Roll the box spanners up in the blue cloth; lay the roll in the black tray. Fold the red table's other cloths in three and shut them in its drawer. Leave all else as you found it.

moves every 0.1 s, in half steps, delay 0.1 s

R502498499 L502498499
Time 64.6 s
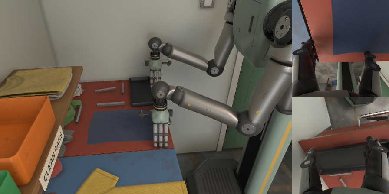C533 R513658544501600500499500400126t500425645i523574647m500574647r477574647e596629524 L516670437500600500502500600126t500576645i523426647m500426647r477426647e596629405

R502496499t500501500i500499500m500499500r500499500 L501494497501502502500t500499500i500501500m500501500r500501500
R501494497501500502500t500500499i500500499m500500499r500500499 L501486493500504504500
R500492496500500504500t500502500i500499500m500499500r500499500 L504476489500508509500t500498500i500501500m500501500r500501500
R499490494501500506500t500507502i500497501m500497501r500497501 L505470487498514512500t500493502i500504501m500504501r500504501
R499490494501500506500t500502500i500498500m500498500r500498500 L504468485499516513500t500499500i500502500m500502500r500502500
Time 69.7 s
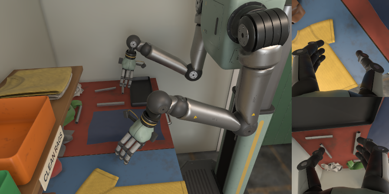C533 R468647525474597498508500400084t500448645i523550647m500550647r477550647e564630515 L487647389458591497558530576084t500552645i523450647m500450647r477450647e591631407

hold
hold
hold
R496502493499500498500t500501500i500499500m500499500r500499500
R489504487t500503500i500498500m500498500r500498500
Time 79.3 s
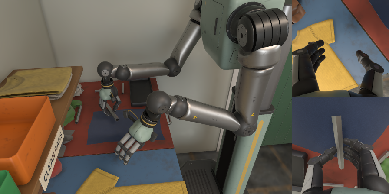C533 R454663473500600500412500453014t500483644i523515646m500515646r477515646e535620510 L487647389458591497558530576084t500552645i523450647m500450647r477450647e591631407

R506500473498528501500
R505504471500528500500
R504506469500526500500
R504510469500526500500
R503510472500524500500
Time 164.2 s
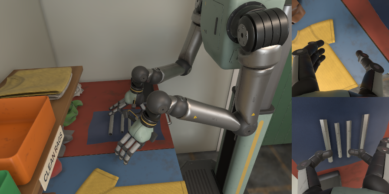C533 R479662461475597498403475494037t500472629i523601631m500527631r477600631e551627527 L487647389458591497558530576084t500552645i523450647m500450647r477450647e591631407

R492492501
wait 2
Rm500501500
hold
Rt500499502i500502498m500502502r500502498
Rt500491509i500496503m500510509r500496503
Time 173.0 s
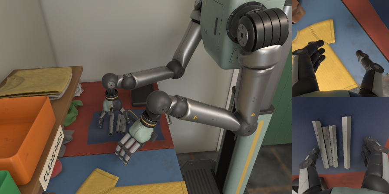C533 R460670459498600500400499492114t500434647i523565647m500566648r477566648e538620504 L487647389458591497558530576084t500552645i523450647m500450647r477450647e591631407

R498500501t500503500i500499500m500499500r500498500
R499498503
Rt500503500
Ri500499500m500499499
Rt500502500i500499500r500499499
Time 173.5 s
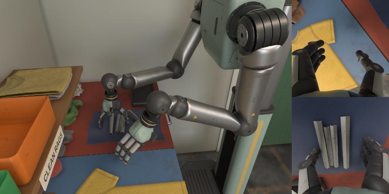C533 R459671459498600500400498492111t500436646i523565647m500565648r477564648e538620504 L487647389458591497558530576084t500552645i523450647m500450647r477450647e591631407

Rt500502500i500498500
Rt500503500m500499500r500498500
Ri500498500m500498500
Rt500503500r500498500
Ri500498500m500498500
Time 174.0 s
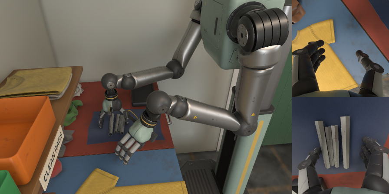C533 R459671459498600500400498492106t500439646i523562647m500562647r477562647e538620504 L487647389458591497558530576084t500552645i523450647m500450647r477450647e591631407

Rt500502500r500498500
Rt500502500i500498500m500498500
Rt500502500r500499500
Rt500502500i500498500m500498500r500498500
Rt500502500
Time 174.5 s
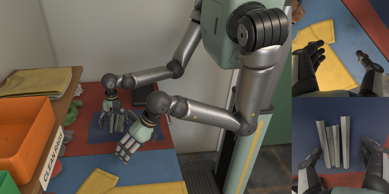C533 R459671459498600500400498492102t500441646i523560647m500560647r477560647e538620504 L487647389458591497558530576084t500552645i523450647m500450647r477450647e591631407

Rt500503500i500498500m500498500r500498500
hold
Ri500498500m500498500r500498500
Rt500502500m500498500
Rt500502500i500498500r500498500
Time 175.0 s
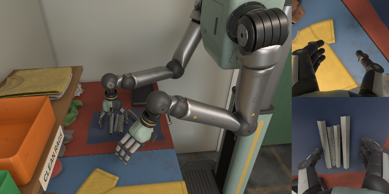C533 R459671459498600500400498492097t500443646i523558647m500558647r477557647e538620504 L487647389458591497558530576084t500552645i523450647m500450647r477450647e591631407

Rt500503500m500498500r500498500
Ri500498500
Ri500498500m500498500r500498500
Rt500503500i500498500m500498500r500498500
Ri500498500m500498500r500498500
Ri500498500m500498500r500498500
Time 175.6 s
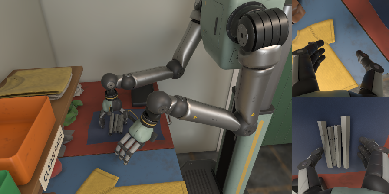C533 R459671459498600500400498492092t500445646i523555647m500556647r477555647e538620504 L487647389458591497558530576084t500552645i523450647m500450647r477450647e591631407

Rt500503500i500498500m500498500r500498500
Ri500498500m500498500r500498500
Rt500503500i500498500m500498500r500498500
Rt500503500i500498500m500498500r500498500
Rt500503499i500498500m500498500r500498500
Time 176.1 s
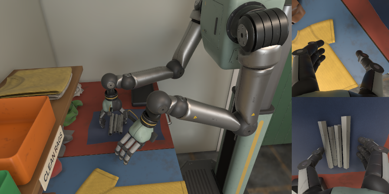C533 R459671459498600500400498492088t500447646i523553647m500553647r477553647e538620504 L487647389458591497558530576084t500552645i523450647m500450647r477450647e591631407

Ri500499500m500499500r500499500
Rt500496500i500504500m500503500r500504500
Rt500490500i500508500m500508500r500509500
Rt500487500i500510500m500510500r500510500
Rr500507499
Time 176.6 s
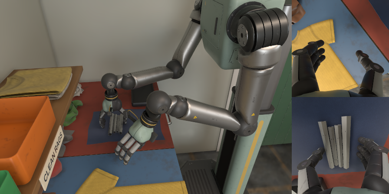C533 R459671459498600500400498492095t500444646i523557647m500557647r477557647e538620504 L487647389458591497558530576084t500552645i523450647m500450647r477450647e591631407

hold
hold
Rr500501500
hold
hold
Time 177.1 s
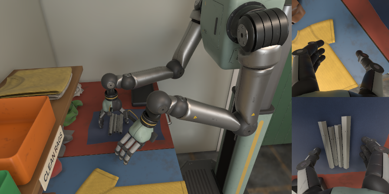C533 R459671459498600500400498492107t500437645i523562647m500562647r477562646e538620504 L487647389458591497558530576084t500552645i523450647m500450647r477450647e591631407

R503498501t500502499i500499499m500498499r500497500
R503498501499502503500t500503500i500501500m500499500r500498500
Rt500508501i500497501m500497501r500496501
R503500501500500500500t500501500i500498500m500499500r500499500
Rt500503500m500497500r500497500
Rt500497499i500502499m500501499r500500499
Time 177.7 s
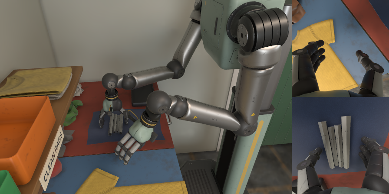C533 R459671459498600500400498493100t500441646i523559647m500559647r477559647e538620504 L487647389458591497558530576084t500552645i523450647m500450647r477450647e591631407

Rt500501500i500499500m500498500r500498500
Rm500499500
Rt500509501i500494501m500495501r500495501
R503498501t500501500i500498500m500499500r500499500
Rt500501500i500500499m500499500r500499500
Rt500505500i500498500m500497500r500497500
Rt500499500i500499500m500499500r500498500
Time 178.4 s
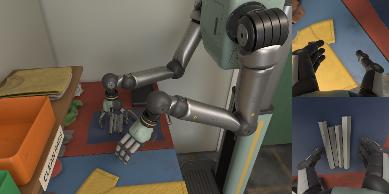C533 R459671459498600500400498493095t500443646i523557647m500556647r477556647e538620504 L487647389458591497558530576084t500552645i523450647m500450647r477450647e591631407

Rt500500499r500499500
Rt500506500i500495500m500496500r500496500
Rt500500499i500498500m500499500r500500499
R503498501t500503500m500499500r500498500
Rt500498500
Rt500499500
Rt500506500i500496500m500497500r500495500
Rt500502500i500498500m500499500r500498500
Rt500503500i500496500m500496500r500498500
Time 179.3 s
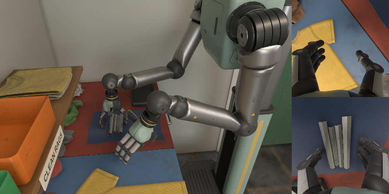C533 R459671459498600500400498493088t500447645i523553647m500553647r477551647e538620504 L487647389458591497558530576084t500552645i523450647m500450647r477450647e591631407

R503498501t500501500i500499500m500499500r500499500
Rt500498500i500500499m500500499
Rt500499500i500501500m500501500
Rt500506500i500497500m500497500r500496500
Rt500501500i500499500m500499500r500499500
Rt500503500i500496500m500496500r500498500
Rt500503500i500498500m500499500r500498500
Rt500510499i500495500m500495500r500494500
Rt500515499i500493500m500493500r500492500
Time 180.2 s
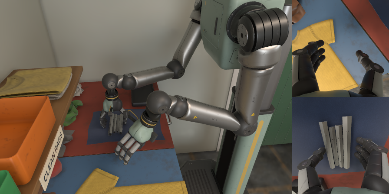C533 R459671459498600500400498493080t500451645i523548647m500548647r477546647e538620504 L487647389458591497558530576084t500552645i523450647m500450647r477450647e591631407

Rt500509500i500496500m500496500r500496500
Rt500495500i500499500m500499500r500501500
Rt500496500i500499500m500499500r500502500
R503498501t500495500i500501500m500500499r500503500
Rt500499500m500500499
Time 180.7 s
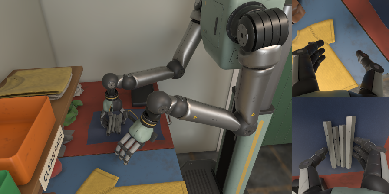C533 R459671459498600500400498493070t500455645i523543647m500543647r477543647e538620504 L487647389458591497558530576084t500552645i523450647m500450647r477450647e591631407

Rm500501500r500501500
Rt500501500i500499500m500498501r500498500
Rt500502500r500499500
Rt500507500i500496500m500495500r500496500
Rt500502500i500498500m500499500r500499500
Rt500504500i500497500m500498500r500497500
Rt500503500m500498500
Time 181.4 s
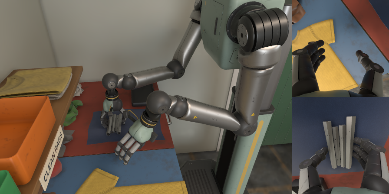C533 R460671459498600500400498493065t500458645i523542647m500541647r477541647e539620504 L487647389458591497558530576084t500552645i523450647m500450647r477450647e591631407

Rt500505500i500496500m500496500r500496500
hold
Rt500505500i500496500m500496500r500496500
Rt500505499m500496499
Rt500501500i500498500m500499500r500499500
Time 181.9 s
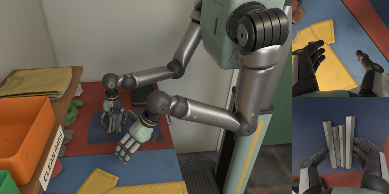C533 R460670459498600500400498493063t500459645i523540647m500540647r477539647e539620504 L487647389458591497558530576084t500552645i523450647m500450647r477450647e591631407

Rm500499500
Ri500497500m500498500
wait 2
R503496503t500497499i500502499m500502499r500503499
R505492503t500495499i500504500m500505500r500506500
Rt500494499i500505500m500506500
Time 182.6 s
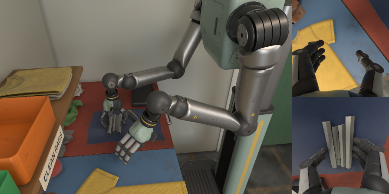C533 R460670459498600500400498493064t500458645i523540647m500540646r477540646e539620504 L487647389458591497558530576084t500552645i523450647m500450647r477450647e591631407

Rt500496500m500504500r500503500
Rt500499500
R501498502
R501496502 L501498502t500499500i500501500m500501500r500501500
R501490502 L494500506497504499500
R501482504499500503500i500499500m500499500 L487504513497506499500t500498500i500502500m500502500r500502500
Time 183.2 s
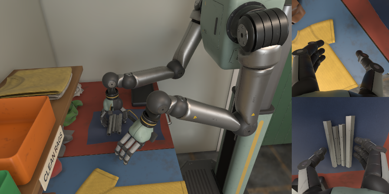C533 R460669459498600500400498493073t500454645i523545647m500545646r477544647e539620505 L486647389458591497559530575084t500552645i523450647m500450647r477450647e591631407

R498478507497500505500 L480506517497510497500t500497500
R497476509498500507500t500502500m500498500r500498500 L476506523494516496500t500491500i500505500m500505500r500505500
R490480514500500506500t500503500 L472506524492518496500t500498500i500503500m500503500r500503500
R485486520499500504500t500508500i500497500m500496500r500496500 L470508525492518496500t500497500i500504500m500504500r500504500
R481490525499500504500t500503500m500498500r500498500 L468508525492518496500i500503500m500503500r500503500
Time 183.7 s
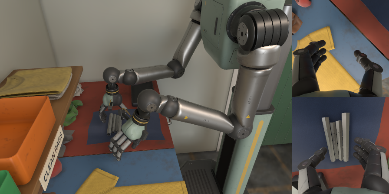C533 R458664462493600499400493493070t500455645i523544647m500543646r477543646e539621507 L480650394461592497569531566075t500547645i523454647m500454647r477454647e586631404

R480494528t500506500i500496500m500496500r500496500 L467510528494518496500t500498500i500505500m500505500r500505500
R478496528501500504500t500501500i500499500m500499500r500499500 L469508527494518496500t500497500
R478498528499500504500t500502500i500496500m500497500r500497500 L468508530492518496500i500505500m500505500r500505500
R478498528499500504500t500504500i500497500 L467508528492518496500t500496500i500504500m500504500r500504500
R478498530t500501500i500499500m500499500r500499500 L466510530494518496500t500496500i500505500m500505500r500505500
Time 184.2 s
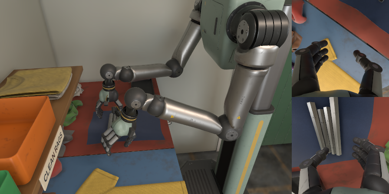C533 R452663469490599498401490493062t500460645i523540647m500540646r477540647e537621509 L471653401465594497580532551067t500545645i523460647m500460647r477460647e576630401

R477498531501500504500t500501500i500497500m500497500r500497500 L465510535494516496500t500496500i500503500m500503500r500503500
R476498529499500504500t500506500i500496500m500496500r500496500 L464512537495516497500t500495500i500504500m500504500r500504500
R478498528499500504500t500501500i500499500m500499500r500499500 L463512540495514497500t500495500
R478498528t500503500i500497500m500497500r500497500 L463512542497514497500t500495500i500503500m500503500r500503500
R478498528501500504500t500503500 L463512542497514497500t500498500i500501500m500501500r500501500
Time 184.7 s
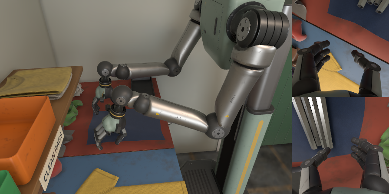C533 R445663477487599499401487493055t500464645i523536647m500537646r477536647e535620511 L460657411468595497588530537057t500539645i523465647m500465647r477465647e565629402

R481498525t500510498i500494499m500495499r500495499 L461514542497516497500t500493499i500504500m500504500r500504500
R484500520t500502500i500497500m500498500r500498500 L461512542495516497500t500498500i500501500m500501500r500501500
R484502516t500502500i500496500m500496500r500496500 L463512542495514497500t500496500i500504500m500504500r500504500
R485506513499500498500t500504500 L463514540497514497500t500495499
R487506511t500500501i500499500m500499500r500499500 L463514540497514497500t500487497i500507499m500507499r500507499
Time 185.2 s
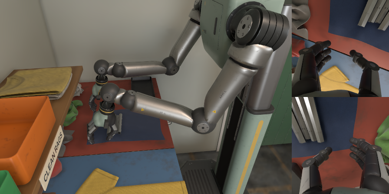C533 R439664483486599499401486493045t500469644i523531647m500532646r477531646e532618511 L448662423472596498594528522047t500533645i523468647m500468647r477468647e551624406

R488506508499500498500t500501500i500498500m500497500r500497500 L467514534496512495500t500498500i500502500m500502500r500502500
R490504508t500503500i500497500m500498500r500498500 L470516529497508492500t500497500i500503500m500503500r500503500
R494504506501500497500t500509498i500494499m500495499r500495499 L475514525500506494500t500502501i500500501m500500501r500500501
R496502506t500500501i500498500m500498500r500498500 L481512519501504496500i500501500m500501500r500501500
R499500503t500498500 L491506511
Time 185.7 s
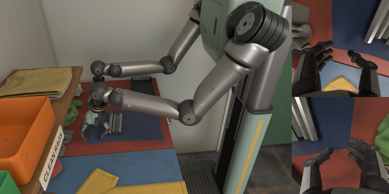C533 R436666485489599499401488493037t500474644i523527646m500528646r477528646e530617511 L440666430477597498596523514039t500529644i523472647m500472647r477472647e542619410

R500498500t500496501m500500501 L499500503
Ri500501500
hold
hold
hold
R501500502 L503500501501500497500
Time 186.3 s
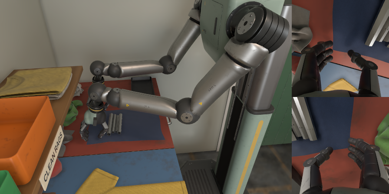C533 R436666485488599499401488493039t500471645i523528646m500528647r477528646e529616511 L439667431478597498596522514039t500529645i523472646m500472646r477472646e540618411

R501504502499500498500 L501502502500500494500
R500506500500500494500 L499504503501500489500
R500508500500498494500 L499506504500500487500
R500508500500498494500 L499508504502500487500
R500508500502500493500 L499506503502500487500
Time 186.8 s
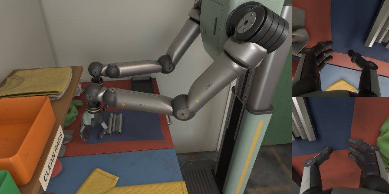C533 R435668485492600499401492492039t500471645i523528646m500528647r477528646e527615510 L439668432486599499598514514039t500529645i523472646m500472646r477472646e536616413

R500506500502500493500 L499506503499500485500
R500508500500500494500 L499506503499500485500
R498506501500500494500 L501504502501500489500
R500504500 L501504502502500493500
L503502501
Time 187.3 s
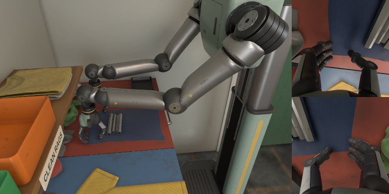C533 R434671485499600500400499492039t500471645i523528646m500528647r477528646e523612508 L439671432498600500599502514039t500529645i523472646m500472646r477472646e529610416

hold
R503498501
hold
hold
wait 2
L501498497
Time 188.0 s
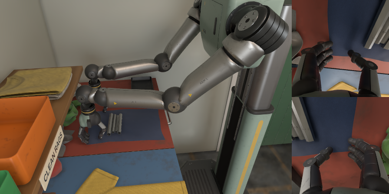C533 R434671485499600500400499492039t500471645i523528646m500528647r477528646e523612508 L439671433499600500599501514039t500529645i523472646m500472646r477472646e528609416

hold
hold
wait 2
R502502499 L503502501
R502504499 L503504501
R502504499 L502504499
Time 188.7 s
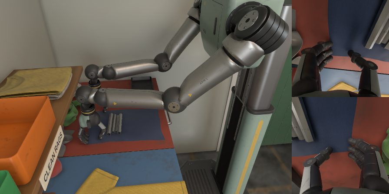C533 R434671485499600500400499492040t500471645i523528646m500528647r477528646e523611508 L438672432499600500599501514039t500529645i523472646m500472646r477472646e528609416

L502504499
L502504499
L502506499
R502504499
Lr500499500
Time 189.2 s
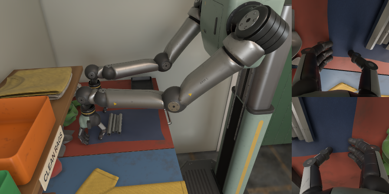C533 R434671485499600500400499492040t500471645i523528646m500528647r477528646e523611508 L438672432498600500599501514039t500529644i523473646m500473646r477473646e528608416

Lt500501501i500499500m500499500
R504504501t500502500i500498500m500498500r500498500 L504506499t500498500i500502500m500502500r500502500
R506504500t500508498i500496499m500496499r500496499 L506506500t500492498i500504499m500504499r500504499
R509504501t500517495i500491498m500491498r500491498 L509506501t500482495i500509498m500509498r500509498
R509504501t500527490i500486496m500485496r500486496 L511504501t500473489i500514496m500514496r500514496
R509502501t500526489i500486496m500485496r500486496 L510504499t500475490i500514497m500514497r500514497
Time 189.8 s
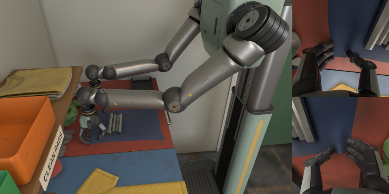C533 R435672485499600500400499492025t500480642i523522645m500522645r477522645e523612508 L439673433498600500599502514025t500520642i523478645m500478645r477478645e528609416

R509500501t500520492i500487497m500487497r500488497 L510502499t500481492i500513497m500513497r500513497
R509498501t500509497m500492499r500492499 L511500501t500489496i500510498m500510498r500510498
R508500499t500503501i500495501r500496501 L509502501t500496501i500506500m500506500r500506500
R508502499t500504500i500496501m500491499r500496501 L506502500t500501503i500502501m500504500r500502501
R508504499t500503501i500498501r500498501 L508504499t500504505i500499502m500503501r500498502
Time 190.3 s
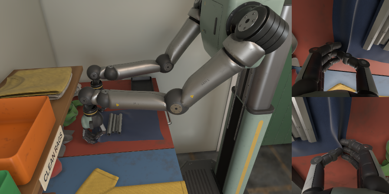C533 R437672485498600500400498492000t500497637i523508643m500514644r477508643e525613509 L441673433498600500599502514000t500501636i523494642m500489643r477494642e530611416

R509504501t500507498i500495499m500488497r500495499 L509506501t500498501i500502500m500507499r500502500
R511506501r500497499 L511506501499500498500t500498500i500502500r500502500
R511506501t500511494i500493497m500485495r500494498 L511506501t500490495i500507498m500511497r500507498
R511506501t500511495i500494498r500496499 L511508501t500490495
R511506501t500512494i500493498m500483495r500495499 L510506499t500493497i500504499m500510497r500504499
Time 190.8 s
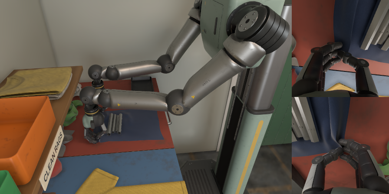C533 R438672485498600500400498492000t500499638i523504643m500515646r477502642e527615509 L442673433498600500599502514000t500500638i523498642m500489645r477498642e531612416

R511506501t500513493i500494498m500482494 L513506500t500511508i500493505m500499502r500493505
R509506501t500513492i500493497r500497499 Lt500509507i500495505m500502502r500495505
R507506502t500514492m500480493 Lt500507506i500497504r500497504
L506508498t500501503i500502501m500503501r500502501
Rr500499500 L506508498t500499502i500503501m500504501r500504501
